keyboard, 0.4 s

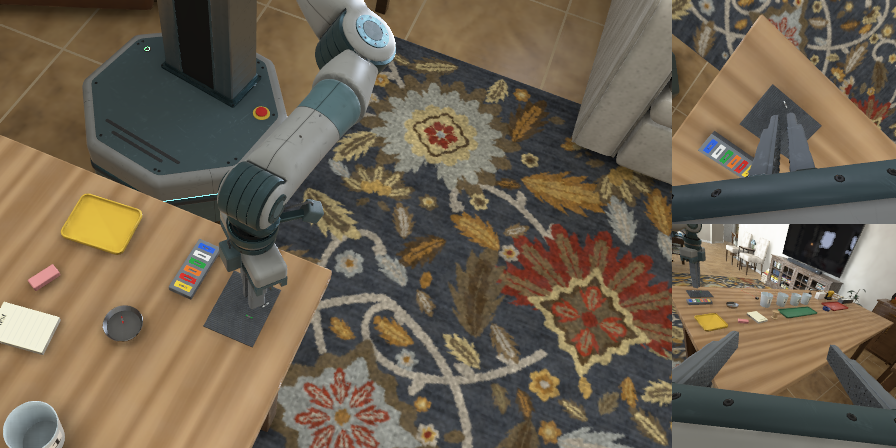R -658 844 834, 37 26 -89, -90 -13 -41, 128. L -25 1026 487, 1 100 -6, 46 -6 -89, 10. Camera 1070, 9 85 52, 100 -10 0

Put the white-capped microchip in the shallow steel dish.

L> d11 f15 w3 i1 q5 j1
